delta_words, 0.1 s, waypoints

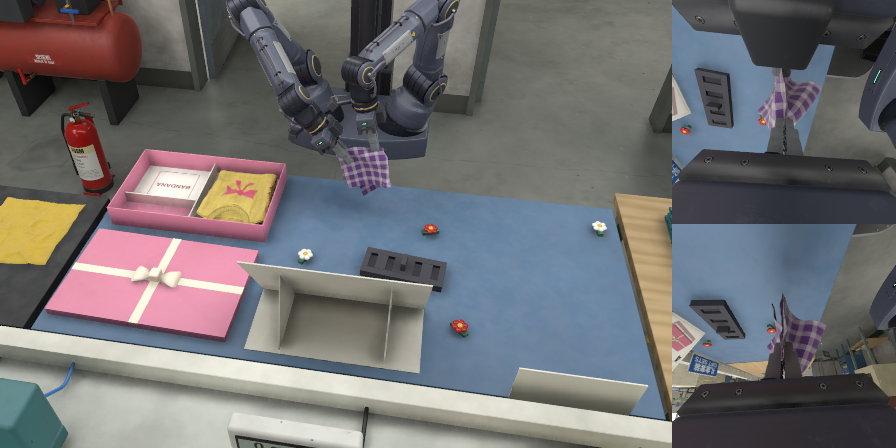R 39 1018 1346, 65 75 -12, 17 1 98, 3. L 109 973 1344, 22 97 -4, 17 0 99, 2. Base. Camera 1213, 0 69 73, 100 0 0

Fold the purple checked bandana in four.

R left 22 up 7 away 13 tipaway 2 tipleft 9 close 2 L left 16 down 3 away 6 tipaway 2 tipleft 10 close 2 B500500500
